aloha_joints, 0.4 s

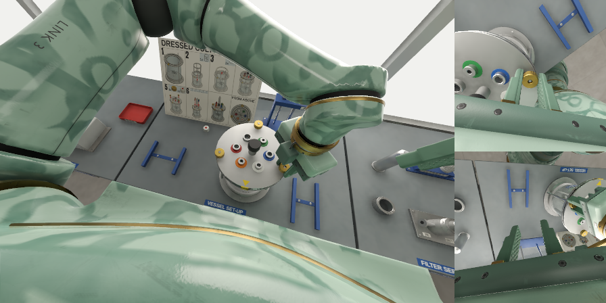R joints 140 77 -109 138 154 -105 80, 294 -255 1163, 1 24 -97, -25 94 23, 34. L joints 108 -4 -100 107 -107 91 27, 294 -86 1036, -1 0 -100, -82 -58 0, 24. Torso joints 366. Base. Head 15 62. Camera 119 15 1384, 46 12 -88, 25 -97 0
[1.892, -0.077, -1.743, 1.860, -1.871, 1.588, 0.468, 0.22, 2.442, 1.336, -1.901, 2.401, 2.684, -1.829, 1.395, 0.31, 0.366, 0.000, 0.000, 0.000, 0.255, 1.075]

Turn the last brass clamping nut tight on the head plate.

[1.951, -0.083, -1.788, 1.859, -1.786, 1.508, -0.408, 0.00, 2.442, 1.334, -1.901, 2.400, 2.684, -1.827, 1.396, 0.31, 0.366, 0.000, 0.000, 0.000, 0.254, 1.074]
